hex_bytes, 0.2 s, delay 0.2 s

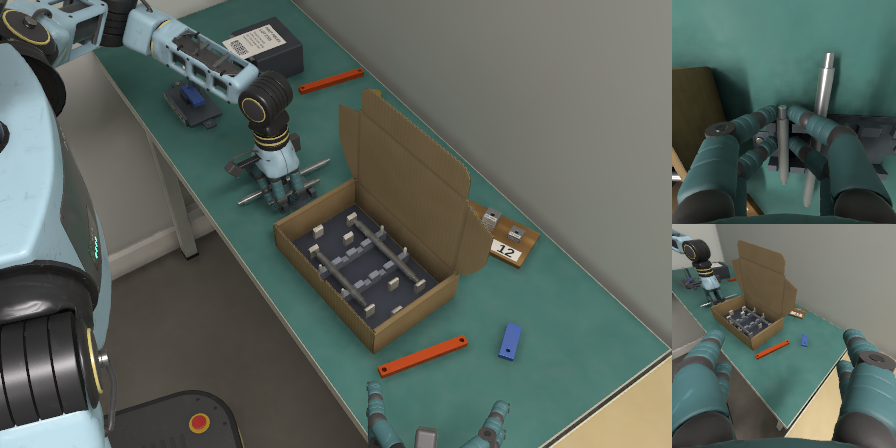R 100 691 295, 23 38 90, 97 -10 -21, 112, tips 19 -66 131, 19 66 131, -19 66 131, -19 -66 131. L -105 952 825, 5 100 -7, -56 8 83, 7, tips 19 10 131, 19 -13 131, -19 -13 132, -19 12 132. Base. Camera 1777, 0 78 62, 100 1 0

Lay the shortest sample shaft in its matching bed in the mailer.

8008008008008008000008008008008008008008008008008008008008017F174A800800800FFF8007E57EB80082F7DD80082E7D78007CF7CF800800800
